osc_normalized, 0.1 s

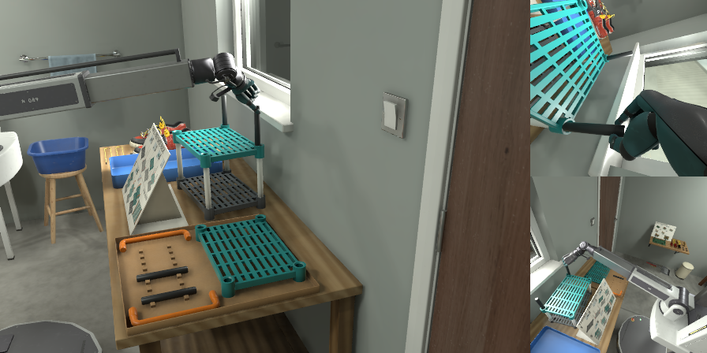R 915 78 364, 62 2 -79, 2 100 3, 0, tips 13 34 122, 15 65 123, 7 33 77, -8 30 70, -17 31 63. Base. Camera 618 -1507 738, 19 91 -36, 98 -21 -2

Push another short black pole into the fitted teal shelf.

[0.000, 0.000, 0.000, 0.000, 0.000, 0.000, 1.00, 0.000, 0.000, 0.000, 0.002, -0.009, 0.000, 0.000, 0.000, 0.000, 0.000, 0.000, 0.000, 0.000, 0.000, 0.000, 0.000, 0.000, 0.000]
